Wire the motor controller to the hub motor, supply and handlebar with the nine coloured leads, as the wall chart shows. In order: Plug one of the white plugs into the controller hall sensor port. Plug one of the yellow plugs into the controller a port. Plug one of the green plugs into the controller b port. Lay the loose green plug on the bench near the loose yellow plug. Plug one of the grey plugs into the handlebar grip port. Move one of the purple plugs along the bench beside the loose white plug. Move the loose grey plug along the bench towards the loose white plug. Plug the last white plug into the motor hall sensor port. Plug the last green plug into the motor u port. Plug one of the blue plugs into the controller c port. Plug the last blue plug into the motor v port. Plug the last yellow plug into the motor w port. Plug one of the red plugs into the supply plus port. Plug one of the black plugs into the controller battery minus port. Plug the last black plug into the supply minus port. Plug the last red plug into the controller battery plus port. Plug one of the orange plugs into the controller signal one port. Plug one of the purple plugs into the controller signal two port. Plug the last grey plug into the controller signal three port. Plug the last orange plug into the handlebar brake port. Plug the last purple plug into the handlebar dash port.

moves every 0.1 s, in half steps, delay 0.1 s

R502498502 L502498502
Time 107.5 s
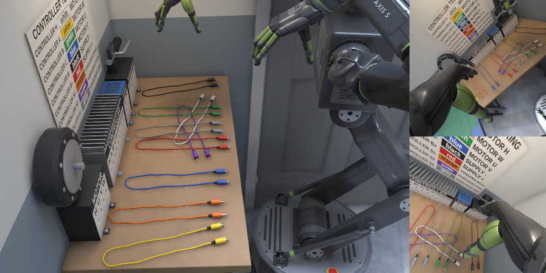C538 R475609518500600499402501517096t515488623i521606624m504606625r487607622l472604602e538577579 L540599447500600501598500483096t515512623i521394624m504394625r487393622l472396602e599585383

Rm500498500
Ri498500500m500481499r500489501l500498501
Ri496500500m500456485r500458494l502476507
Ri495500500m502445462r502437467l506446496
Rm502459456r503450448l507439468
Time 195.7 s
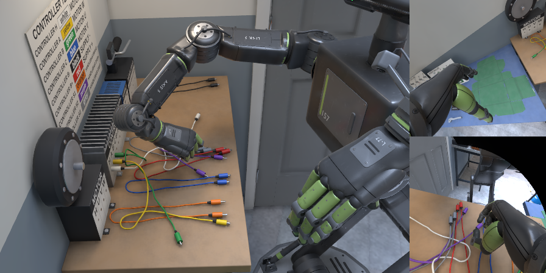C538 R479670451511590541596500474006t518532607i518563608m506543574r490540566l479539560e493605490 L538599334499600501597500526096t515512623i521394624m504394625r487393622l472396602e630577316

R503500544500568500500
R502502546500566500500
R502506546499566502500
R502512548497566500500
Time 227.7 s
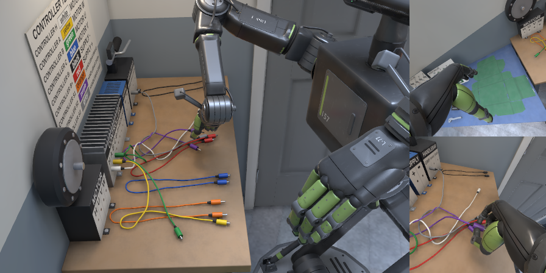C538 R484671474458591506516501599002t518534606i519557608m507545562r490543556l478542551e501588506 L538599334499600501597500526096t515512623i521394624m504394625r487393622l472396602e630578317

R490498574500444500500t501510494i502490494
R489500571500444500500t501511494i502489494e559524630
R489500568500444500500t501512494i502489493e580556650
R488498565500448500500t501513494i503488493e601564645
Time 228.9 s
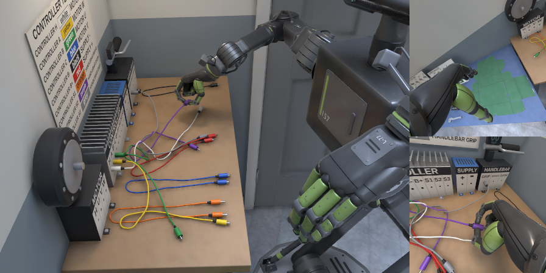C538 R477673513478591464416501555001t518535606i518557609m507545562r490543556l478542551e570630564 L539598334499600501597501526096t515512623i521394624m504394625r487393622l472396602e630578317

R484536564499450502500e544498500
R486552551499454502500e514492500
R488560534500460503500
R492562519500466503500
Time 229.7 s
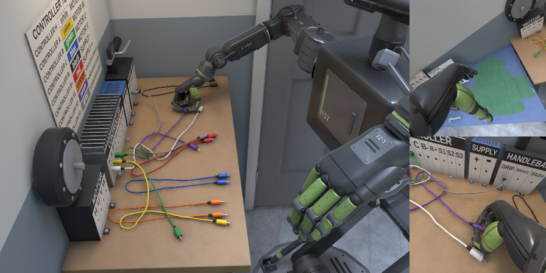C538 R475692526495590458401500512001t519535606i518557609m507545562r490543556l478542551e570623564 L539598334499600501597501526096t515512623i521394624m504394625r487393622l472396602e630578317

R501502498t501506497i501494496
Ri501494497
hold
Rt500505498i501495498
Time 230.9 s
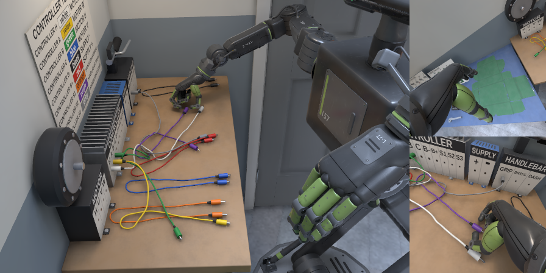C538 R476687527494591458401500512017t518524607i517569608m507544568r490541560l478540554e573623564 L539598334499600501597501526096t515512623i521394624m504394625r487393622l472396602e630578317

R501462498m499500506r500500504l500500503
Rr500500502l500500502
R498496499r500500502
Rm500500501r500500502
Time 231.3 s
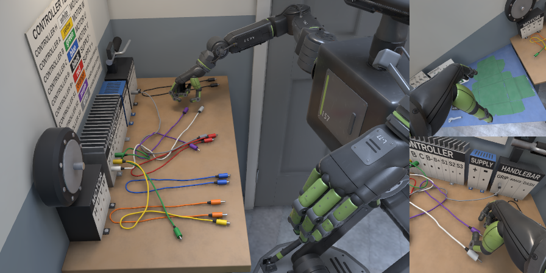C538 R476682527495591458401500512016t517525606i517569607m506544574r490541564l478540558e574623564 L539598334499600501597501526096t515512623i521394624m504394625r487393622l472396602e630578317

Rr500500502l501500501
Rr500499501
R498500496
R496500495l500500501
hold
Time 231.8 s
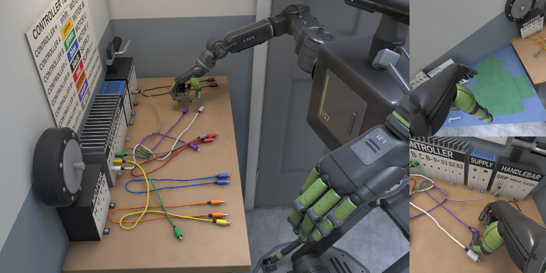C538 R475682527494591458401500512016t517525606i517569607m506544574r490540566l479539559e574623564 L539598334499600501597501526096t515512623i521394624m504394625r487393622l472396602e630578317

hold
R502476504t500502500i500498500
R505456506500504500500t500505500i500495500e523510499
R508454499500524500500e526506499
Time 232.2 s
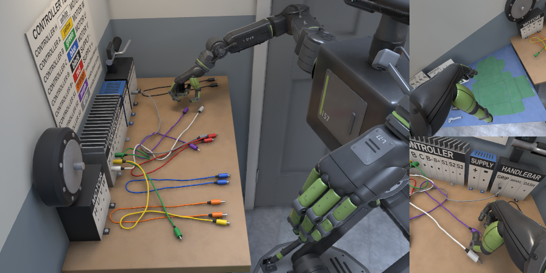C538 R476679527494591458401500512014t517526606i518568607m506544574r490540566l479539560e576624564 L539598334499600501597501526096t515512623i521394624m504394625r487393622l472396602e630578317

R510464485500546500500i500496500e520510497
R512472476501558498500e511516498
R510478473500564500500t500501500e487514498
R508486471500568500500t500500499i500497499l500500499e463506501
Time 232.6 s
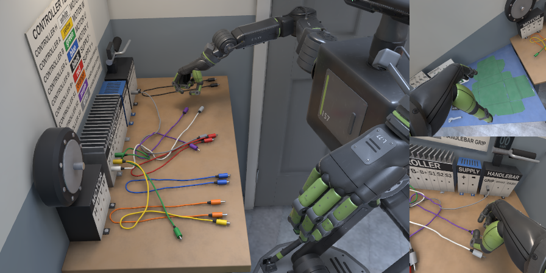C538 R478672524481591463411500545008t517531606i518564608m506544574r490540566l479539560e578627564 L539598334499600501597501526096t515512623i521394624m504394625r487393622l472396602e630578317

R505492472500568500500t500501500i500499500l501500500
R505494472498570499500t501502499i501496499l500500499
R505498472498568499500t500499500i500500501l500499500
R505498472501568498500t500500501
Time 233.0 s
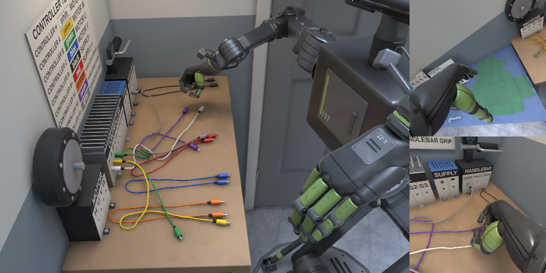C538 R479670519464590476445500583005t518532606i518561607m506544574r490540566l479539559e560622564 L539598334499600501597501526096t515512623i521394624m504394625r487393622l472396602e630578317

R506500475502568497500t500499501
R506500475500568497500i500501500
R506502475500568497500
R505500472501568496500e386452429
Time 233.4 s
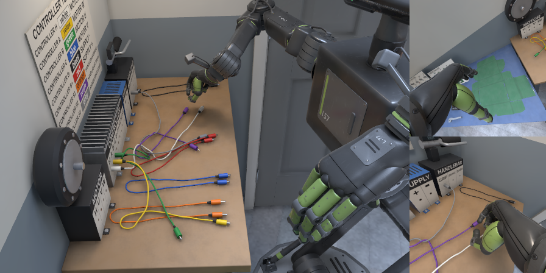C538 R480669514456590496492501600007t518531607i518563608m506544574r490540566l478539559e533612554 L539598334499600501597501526096t515512623i521394624m504394625r487393622l472396602e630578317

R505500472501568496500e403460429
R504498473501568498500e421476432
R506502475500566497500e438484439
R505500476500568497500e448480441
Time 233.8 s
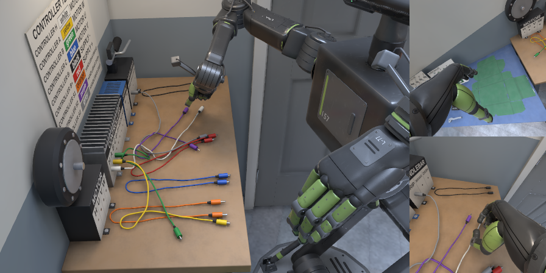C538 R481669509460590517541500591007t518531607i518563608m506544574r490540566l478539559e515606540 L538599334499600501597500526096t515512623i521394624m504394625r487393622l472396602e630578317

R505500476500568497500e458480445
R503498475498566499500e466480451
R503498475498566499500e473486459
R502500477500566500500e479498468
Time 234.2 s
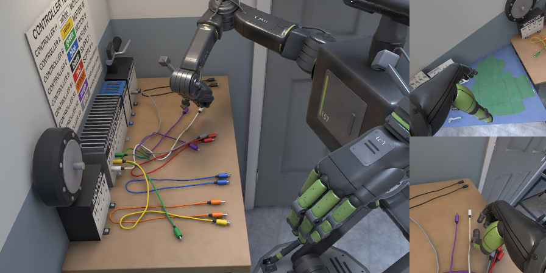C538 R482669504474591534580500560007t518531607i518563608m506544574r490540566l478539559e507602529 L538598334499600501597500526096t515512623i521394624m504394625r487393622l472396602e630577317

R502502477500568500500e483508476
R503500475497566500500e487510484
R503500475497566500500e491510489
R503502478500566500500
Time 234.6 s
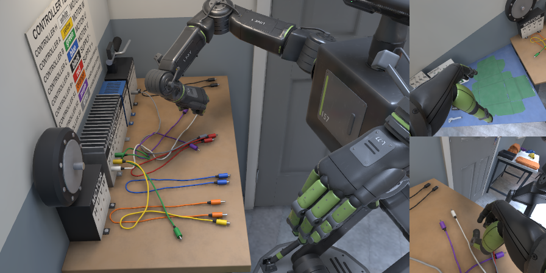C538 R483670498494591542599500514007t518531607i518563608m506544574r490540566l478539559e504604525 L538599334499600501597500526096t515512623i521394624m504394625r487393622l472396602e630578317

R502502477500566500500
R503504475499566502500
R503506475499566502500
R505508476500566500500
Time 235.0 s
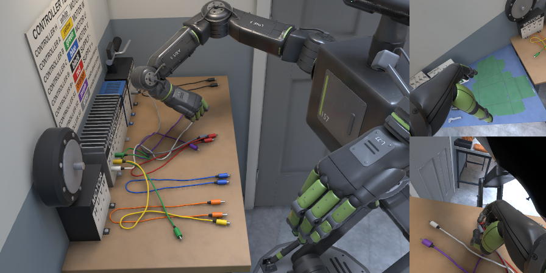C538 R484671493515591540593500464007t518531607i518563608m506544574r490540566l478539559e505607526 L538599334499600501597500526096t515512623i521394624m504394625r487393622l472396602e630578317

R505512476498566499500
R505518476499562502500
R503522478499558502500
R504528483500540500500
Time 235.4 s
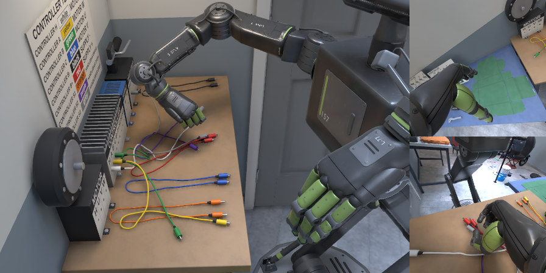C538 R485674487532591528566500425007t518531607i518563608m506544574r490540566l478539559e508610531 L538599334499600501597500526096t515512623i521394624m504394625r487393622l472396602e630578317

R503532490500522500500
R502522497499510502500
hold
R502498501
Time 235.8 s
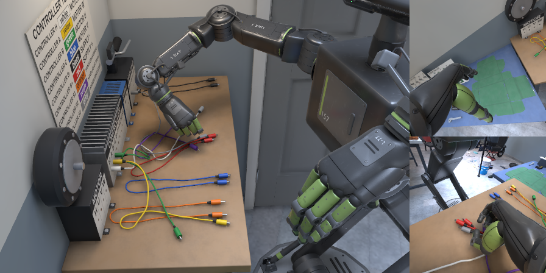C538 R485680485536591523553500415007t518531607i518563608m506544574r490540566l478539559e509612533 L538599334499600501597500526096t515512623i521394624m504394625r487393622l472396602e630578317

hold
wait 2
R503498502
hold
hold
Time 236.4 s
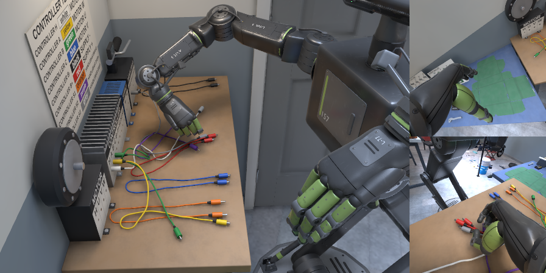C538 R485680485535591523554500416007t518531607i518563608m506544574r490540566l478539559e509612533 L538599334499600501597500526096t515512623i521394624m504394625r487393622l472396602e630578317

R503498500
hold
R502498501
R507504505t500499500i500501500
R516518512
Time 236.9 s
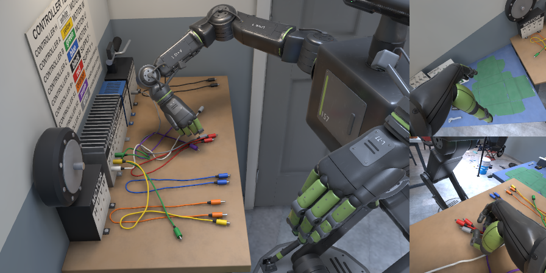C538 R486680485535591523554500416007t518531607i518563608m506544574r490540566l478539559e509612534 L538599334499600501597500526096t515512623i521394624m504394625r487393622l472396602e630578317

R524528517
R526528519
R520526514
R510524507
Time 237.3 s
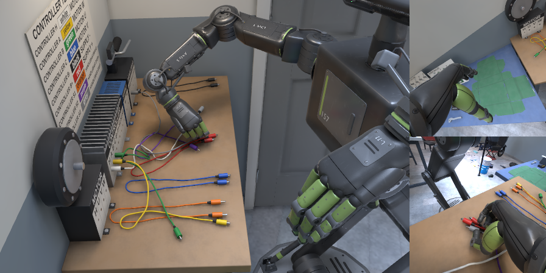C538 R491686488535591523554500416008t518530607i518564608m506544574r490540566l478539559e512614537 L538598334499600501597500526096t515512623i521394624m504394625r487393622l472396602e630578317

R503520502
R500514500
R499508502
R497506508
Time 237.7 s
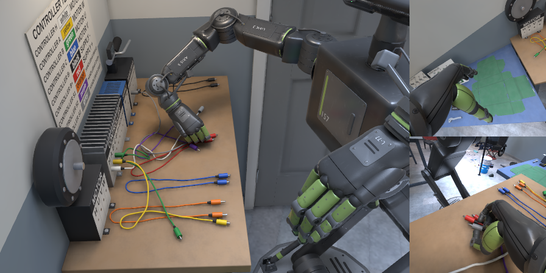C538 R491690489535591523554500416008t518530607i518563608m506544574r490540566l478539559e511616536 L538599334499600501597500526096t515512623i521394624m504394625r487393622l472396602e630578317

R495506511i499500500
R494506513
R492508511500500500500
R492510511i499501501
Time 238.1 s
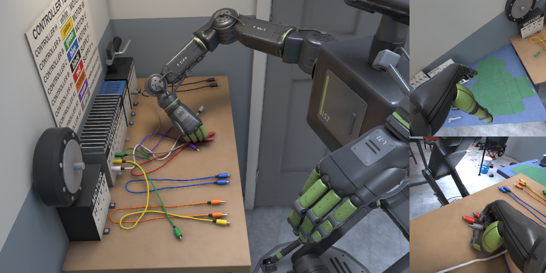C538 R490690491536591522554499416008t518530607i518563607m506544574r490540566l478539559e511616536 L539598334499600501597501526096t515512623i521394624m504394625r487393622l472396602e630578317

R493510510
hold
hold
Ri499499501
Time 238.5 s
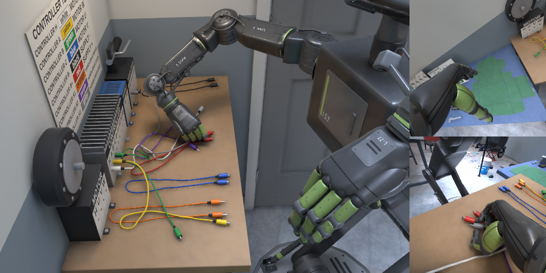C538 R489690491536591521554499416009t518530607i518565607m506544574r490540566l478539559e511617536 L539599334499600501597501526096t515512623i521394624m504394625r487393622l472396602e630578317

Rt500505500i500496501
R500512503
R500514503i500495500
Ri500495500
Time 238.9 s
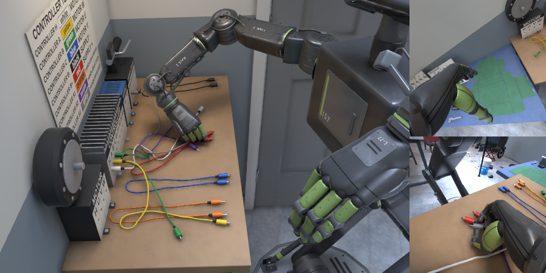C538 R489690491536591521554498416003t518535607i518562608m506544574r490540566l478539559e511617536 L539599334499600501597501526096t515512623i521394624m504394625r487393622l472396602e630578317

Ri500495500
R500514507504500501500t500501500
R498516506t500496500i500496501
Rt500501498i500499499l501501500
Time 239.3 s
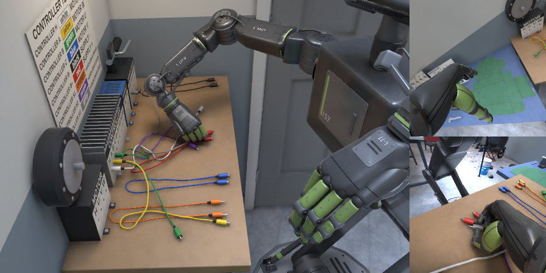C538 R489690491536591521554498416002t517534607i519558607m506544574r490540566l478539559e511617536 L539598334499600501597501526096t515512623i521394624m504394625r487393622l472396602e630578317

Rt501507496i501495498m500500497r500501498l501501498
Rt501513493i501492495r500500497
Ri501492497m500500497r500500497l501500497
Rt501511495i500495499m500500497r500500497
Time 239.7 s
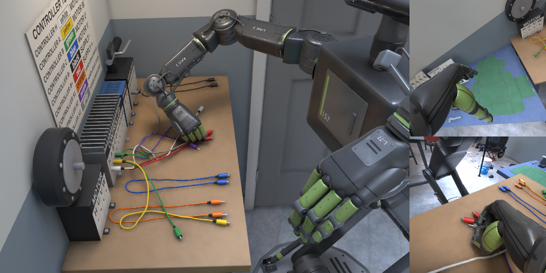C538 R489691492536591522554499416000t518538604i520552601m506544571r490540563l479539557e511617536 L539598334499600501597501526096t515512623i521394624m504394625r487393622l472396602e630578317

R502510501i500496501m500500497r500500497l500500498
Rm500500497r500500497l500500498
R502508501t501508496i500498502
R504502501498500499500t500502500i499504503m500500501r500500501l500500501
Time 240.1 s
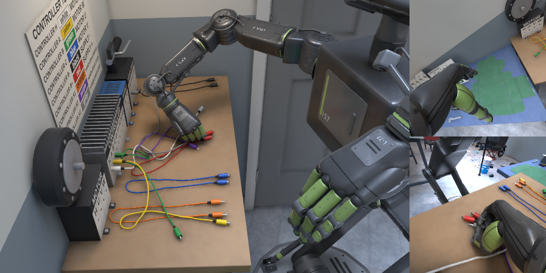C538 R489691491535591522554500416000t518538605i520551602m506544568r490540560l479539554e511617536 L539598334499600501597501526096t515512623i521394624m504394625r487393622l472396602e630578317

R506496499t499493501i497513505m500499504r500501504l500500503
R504496498498500499500t499488502i497517505m500498504r500500504
R503496500t499488502i497516504m500499504l500500503
R502490501t499492502i498512503r500500502
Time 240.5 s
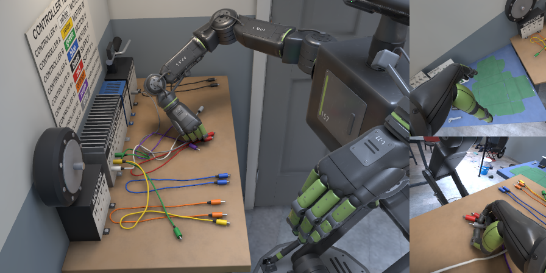C538 R489690491536591521554498416011t517528607i517566607m506542572r490540564l479539558e511616536 L538599334499600501597500526096t515512623i521394624m504394625r487393622l472396602e630578317

R502482501t500497500i500504501m500502502r500500502l500500502
R500474500i500499500
R502476501m500501501
R502486501
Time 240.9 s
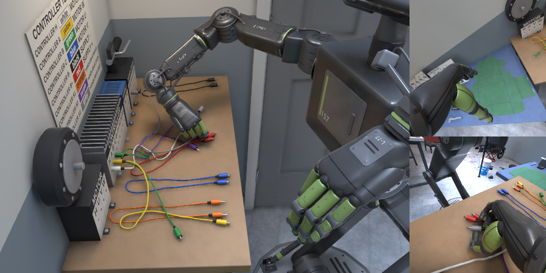C538 R489686491536591521554498416016t517525607i517569608m506544574r490540566l478539560e512615537 L538598334499600501597500526096t515512623i521394624m504394625r487393622l472396602e630578317

hold
hold
R501482498t500503500i501496500
R501464498500498500500t500504500i501494500
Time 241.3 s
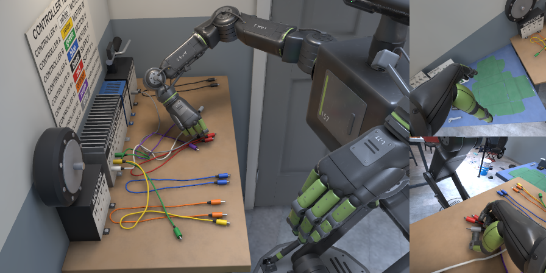C538 R489684491536591521554498416015t517526607i517568608m506544574r490540566l478539560e513614538 L538599334499600501597500526096t515512623i521394624m504394625r487393622l472396602e630578317

R499450494502488501500
R494450488502476501500t500503500
R489470477502466501500
R485494472503464500500t500502500
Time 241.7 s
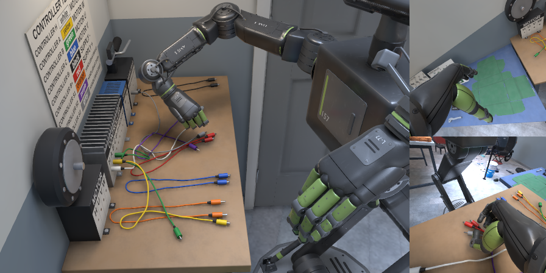C538 R488675489531591527567499426008t517530607i518563608m506544574r490540566l478539560e509611534 L539598334499600501597500526096t515512623i521394624m504394625r487393622l472396602e630578317

R488516479503474500500t500500499i500496499e470498456
R493528490502486501500t500501500i500499500
R500520497t500502499i500497499m500500499l500500499
R502506501t500501500i500501500m500500501l501500500
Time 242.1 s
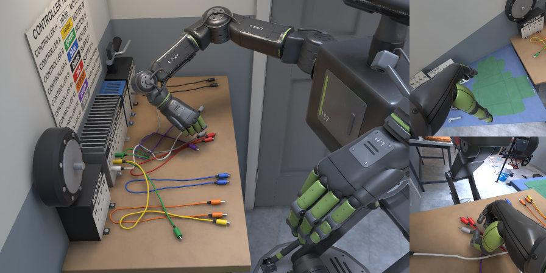C538 R485680486528591532576500435006t517531606i518561608m506544574r490540566l478539559e505612527 L538599334499600501597500526096t515512623i521394624m504394625r487393622l472396602e630578317

Rm500500501
Rm500500501
R502502501t500498500i499502500
R509512509
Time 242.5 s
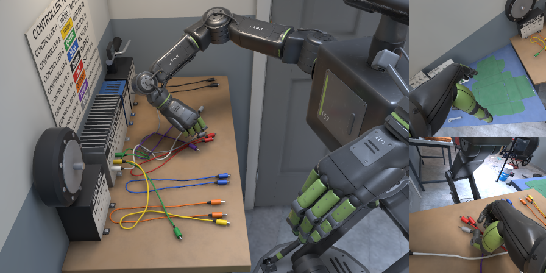C538 R485680486527591532576500435006t517532606i518563608m506543575r490540566l479539559e505612527 L538599334499600501597500526096t515512623i521394624m504394625r487393622l472396602e630578317

R514522518500502500500i500501500
R517528524
R517528524500502500500
R511524515
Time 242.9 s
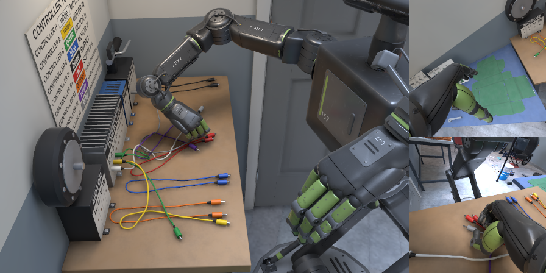C538 R488686490528591532575500434008t517530606i518564608m506543575r490540566l479539559e507614531 L538599334499600501597500526096t515512623i521394624m504394625r487393622l472396602e630578317

R504518505
R500514500
R499510502
R495508507
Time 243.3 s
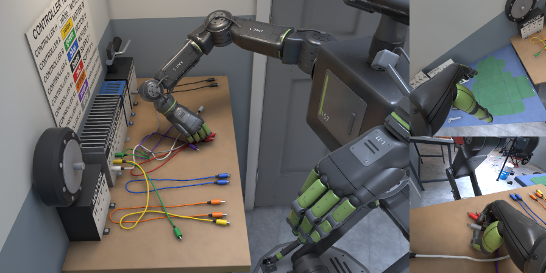C538 R489689491528591532575500434008t517530606i518564608m506543575r490540566l479539559e507616530 L538599334499600501597500526096t515512623i521394624m504394625r487393622l472396602e630578317

R491506509
R490504510
R489504512
R487506511
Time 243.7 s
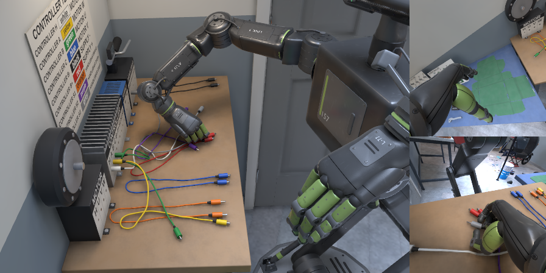C538 R486691493528591532575500434008t517530606i518564608m506543575r490540566l479539559e506617530 L538599334499600501597500526096t515512623i521394624m504394625r487393622l472396602e630578317

R487504511
R494502508
hold
R502500501
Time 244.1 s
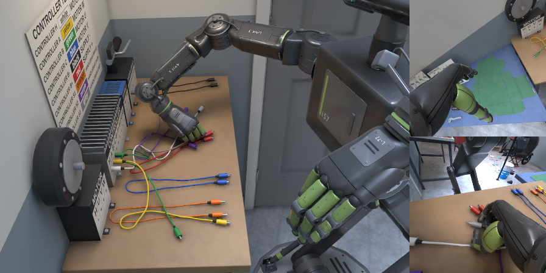C538 R485692494528591532575500434008t517530606i518564608m506543575r490540566l479539559e506617529 L538599334499600501597500526096t515512623i521394624m504394625r487393622l472396602e630578317

hold
hold
R503502500t500502500i500498500
R504502498t500505500i500495500
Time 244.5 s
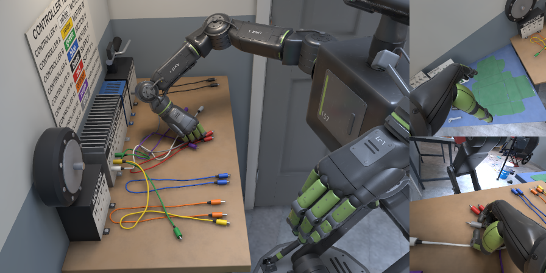C538 R485692494528591532575500434008t517530606i518563608m506543575r490540566l479539559e506617529 L538599334499600501597500526096t515512623i521394624m504394625r487393622l472396602e630578317

R504502498
Ri500495500
R502502501500500500500t500499500i500499500
Rt501502498i501495498m500500498r500500499l500500499
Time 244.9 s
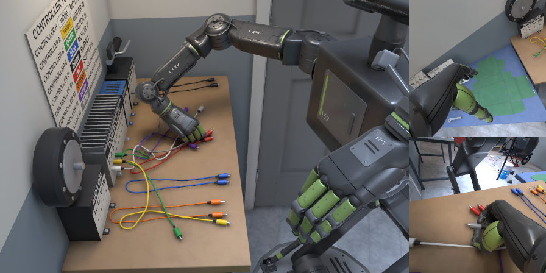C538 R485692494528591531575500434002t517534606i518559608m506543575r490540566l479539559e506617529 L538599334499600501597500526096t515512623i521394624m504394625r487393622l472396602e630578317

Rt501508496i502491495m500500497r500500497l500500497
Rt501512494i502488493m500500497
Rt501512494i502488494m500500497r500500497l500500497
Rt501512494m500500497r500500497
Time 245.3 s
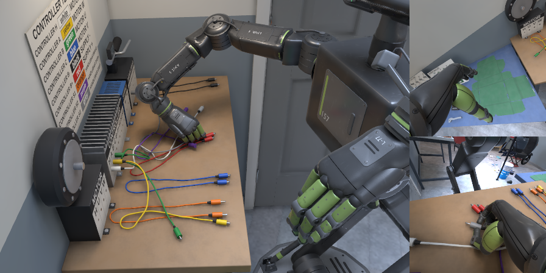C538 R485692494528591531575500434001t518534606i518558607m506543571r491540563l479539556e506617529 L538599334499600501597500526096t515512623i521394624m504394625r487393622l472396602e630578317

Rm500500497l501501498
Rt501513494m500500497r500500497l501501498
hold
Ri502488493m500500497r500500497l500500498
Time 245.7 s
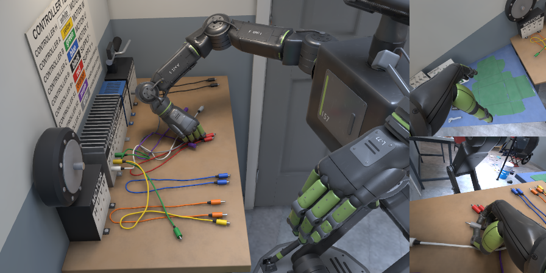C538 R485692494528591532575500434001t519534606i518557608m507544567r491540560l479540554e506617529 L538599334499600501597500526096t515512623i521394624m504394625r487393622l472396602e630578317

hold
Rm500500497r499501498l500500498
hold
hold
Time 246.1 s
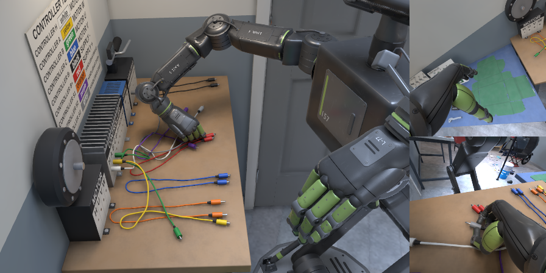C538 R485692494528591532575500434001t519535606i518557608m507544564r490541557l479540552e506617529 L538599334499600501597500526096t515512623i521394624m504394625r487393622l472396602e630578317

Rm500501499r500501499l500501499
R503494502t501516491i503485491
R501476506t501520488i504481487r500502499
R496456512500494500500t502521487i505480486l500501500
